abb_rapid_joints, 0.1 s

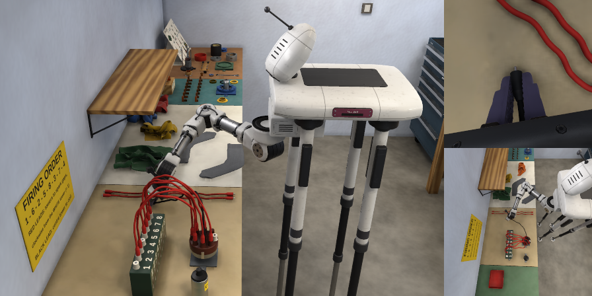R joints 49 93 -105 120 60 -83 -71, 728 19 15, 37 -23 -90, -53 -85 0, 13. Torso joints 668. Base. Camera 344 1630 1202, 4 -87 -49, -100 -5 0
MoveAbsJ [48.9,93.3,-104.9,120.2,60.1,-82.6,-71.5], vmax, fine, tool0;
g_MoveTo 12.8;
Set_torso [667.6];
Set_base [0.0,0.0,0.0];

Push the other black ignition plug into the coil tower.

MoveAbsJ [49.1,94.4,-101.3,121.5,64.4,-85.6,-69.1], vmax, fine, tool0;
g_MoveTo 0.2;
